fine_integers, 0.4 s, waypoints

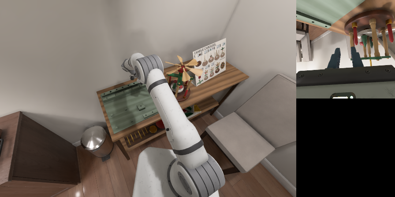R 613 192 154, -11 -81 -57, 99 -13 0, 26. Camera -2 159 776, 61 7 -79, 12 -99 0
61322,19216,15430,17689,15473,-9227,2554

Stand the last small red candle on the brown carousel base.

61094,19820,15775,17704,15470,-9221,2554
